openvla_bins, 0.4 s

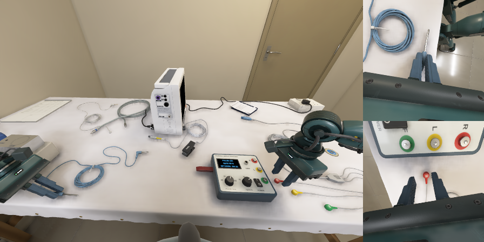R 330 184 414, 0 83 56, -14 -56 82, 33. L -392 221 389, 59 69 42, -8 57 -82, 8. Base. Camera 427, 0 -82 -57

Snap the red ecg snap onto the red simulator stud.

128 128 128 128 128 128 77 109 70 99 132 124 161 0 128 128 128
